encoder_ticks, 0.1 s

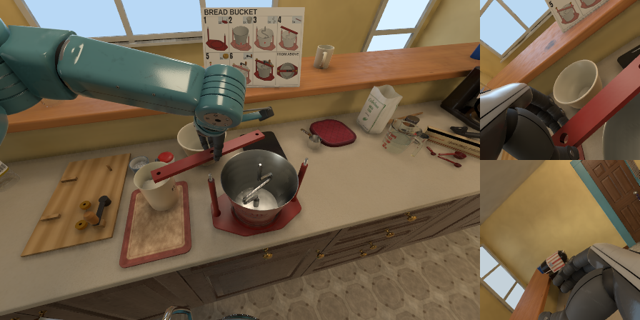R joints 64 71 -32 127 16 -95 145, 506 -446 530, 99 0 -14, 0 -100 0, 40, tips 15 19 124, 21 74 125, 4 74 125. L joints 110 21 -105 111 71 -97 123, 459 103 259, 0 1 -100, -82 -58 0, 26, tips 15 -26 124, 24 -67 125, 7 -67 125. Torso joints 432. Base. Head 5 46. Camera 114 7 590, 69 6 -72, 8 -100 0
2778,2851,1684,3490,2233,970,3701,40,15,19,124,21,74,125,4,74,125,3301,2288,856,3306,2861,939,3445,26,15,-26,124,24,-67,125,7,-67,125,432,0,0,2048,2101,2569

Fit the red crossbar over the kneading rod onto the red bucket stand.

2779,2852,1685,3491,2235,970,3701,40,15,20,124,21,74,125,4,75,125,3289,2209,881,3252,2847,969,3386,11,18,-57,113,22,-52,120,5,-52,119,431,0,0,2048,2101,2569
